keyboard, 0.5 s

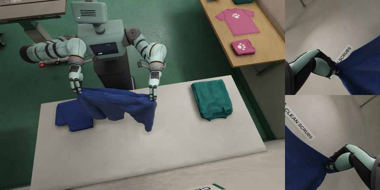R -286 544 238, -4 76 -65, 6 -65 -76, 0, tips 14 31 105, 19 42 105, 3 37 104. L 44 543 206, 3 76 -65, 7 64 76, 0, tips 15 -31 105, 19 -43 106, 4 -37 104. Base. Camera 1147, 0 93 37, 100 0 0

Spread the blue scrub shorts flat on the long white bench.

L> a1
